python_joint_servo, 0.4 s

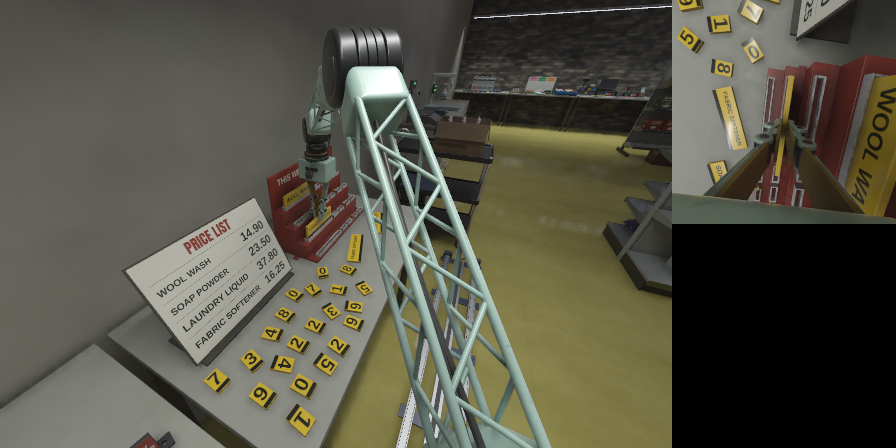R joints 8 47 72 0 61 -138, 959 -130 148, 0 0 -100, 77 64 0, 9. Torso joints 38. Base. Head -23 32. Camera 62 175 689, 78 -33 -53, -39 -92 0
arm.servo_j([0.139, 0.821, 1.258, 0.001, 1.065, -2.403])
arm.gripper.move(0.009)
torso.move(0.038)
base.move(0.000, 0.000, 0.000)
head.move(-0.403, 0.557)

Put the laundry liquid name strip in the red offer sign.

arm.servo_j([0.139, 0.829, 1.271, 0.001, 1.042, -2.402])
arm.gripper.move(0.008)
